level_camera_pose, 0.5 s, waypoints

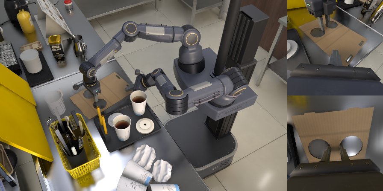R -302 1197 1038, 0 100 0, -64 0 76, 29. L -112 1163 1070, -79 59 14, 17 0 98, 0. Base. Camera 2009, -1 75 66, 100 2 0
R425799509500600500436500576029 L472791517421559514517500598000 B500500500

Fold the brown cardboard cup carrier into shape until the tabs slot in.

R424799509500600500436500577027 L472795517420559513517500599000
